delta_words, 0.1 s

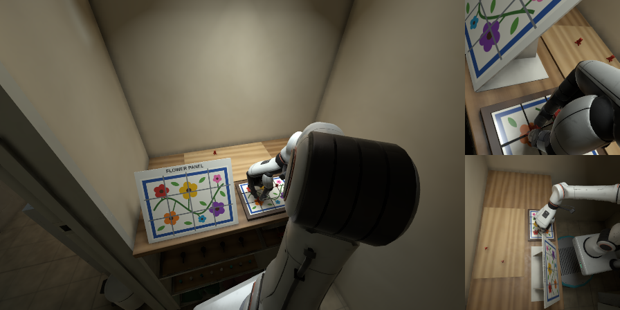R 112 602 482, 2 99 -17, -83 11 54, 0, tips 22 52 176, 23 78 178, 9 64 89, -15 61 80, -31 59 72. Base. Camera 1517, 0 62 79, 100 0 0

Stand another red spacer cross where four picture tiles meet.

R left 2 up 1 near 2 tipaway 5 ccw 1 tipright 3t502511497i502488496m500500500r500500500l501499500 B500500500
